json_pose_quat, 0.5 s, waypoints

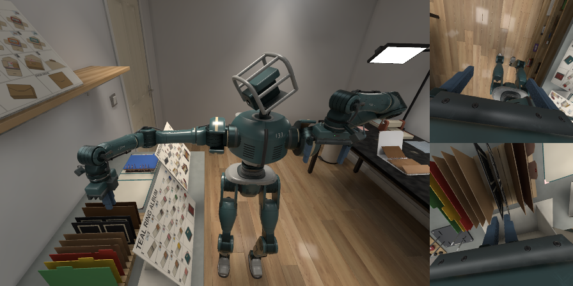R 391 -592 1099, 2 4 -100, -100 1 -2, 12. L 313 163 1270, 0 0 -100, 0 -100 0, 110. Base. Camera 882 -208 1649, -87 -1 -50, -3 100 2
{"right": {"position": [0.391, -0.592, 1.099], "rotation": [0.023, -0.703, 0.711, 0.005], "gripper": 0.012}, "left": {"position": [0.313, 0.163, 1.270], "rotation": [0.000, 1.000, 0.001, 0.000], "gripper": 0.110}, "base": [0.000, 0.000, 0.000]}

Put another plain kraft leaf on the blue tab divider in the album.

{"right": {"position": [0.448, -0.637, 1.048], "rotation": [0.002, -0.733, 0.680, 0.002]}}
